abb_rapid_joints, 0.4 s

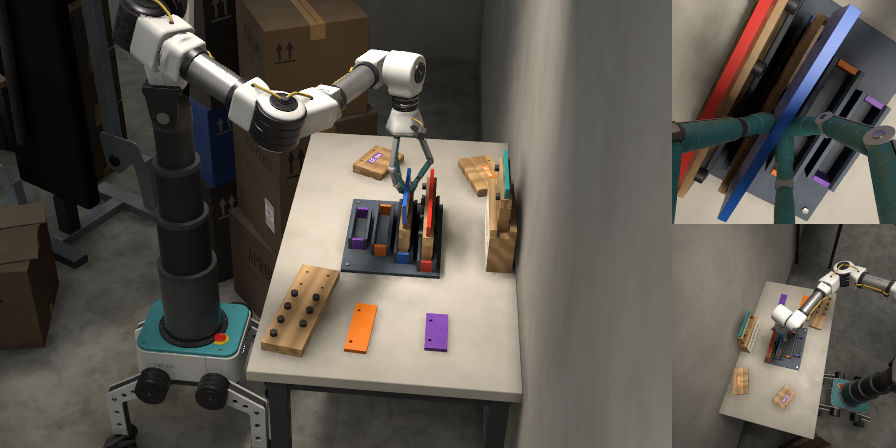R joints 70 33 -83 100 68 -94 -115, 591 -135 147, 4 -11 -99, -100 -1 -4, 4, tips 0 -14 199, 5 3 199, -4 3 199. Torso joints 519. Base. Camera 674 -2067 1381, -10 82 -57, 99 13 0
MoveAbsJ [70.5,33.1,-83.0,99.8,68.5,-93.7,-114.8], vmax, fine, tool0;
g_MoveTo 4.0;
Set_thumb [0.0,-14.4,199.0];
Set_index [4.8,3.2,198.8];
Set_middle [-4.1,3.0,199.2];
Set_torso [519.4];
Set_base [0.0,0.0,0.0];

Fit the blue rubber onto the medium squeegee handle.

MoveAbsJ [70.8,32.0,-82.9,97.5,69.9,-94.3,-116.2], vmax, fine, tool0;
g_MoveTo 1.1;
Set_thumb [0.0,-5.7,195.6];
Set_index [-6.0,-3.3,194.5];
Set_middle [7.1,-4.6,193.2];
